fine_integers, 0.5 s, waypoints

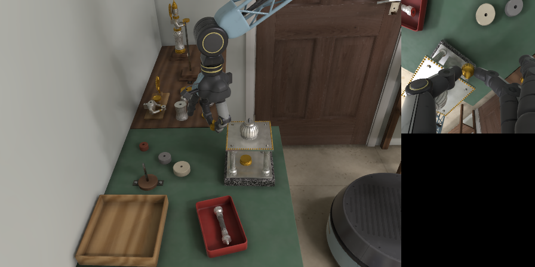R 766 387 188, 2 1 -100, 75 -66 1, 21, tips 0 -24 176, 30 98 175, 0 20 177, -30 98 175. Camera 512 1175 808, 28 -73 -62, -95 -30 -8
76625,38684,18824,-28643,-12865,-311,2057,0,-2357,17560,3034,9825,17540,0,2030,17739,-3034,9834,17532

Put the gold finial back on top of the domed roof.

74255,38412,21201,-21213,-23123,-133,594,0,-1716,17314,3034,9810,17550,0,1020,17421,-3034,9822,17541
